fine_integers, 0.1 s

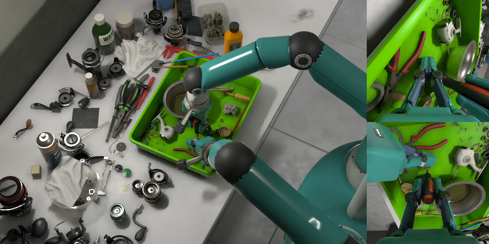R 567 -40 98, 1 -1 -100, 100 1 1, 21. L 572 -12 24, 68 -31 -66, 50 -46 73, 0. Camera 132 734 1658, 26 -42 -87, -87 -49 -3
56678,-3954,9789,22015,22280,15,2095,57207,-1164,2351,21395,10704,6762,0

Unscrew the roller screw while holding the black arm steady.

56756,-3757,9357,16130,26943,-34,48,57125,-1152,1778,21512,10746,6679,0
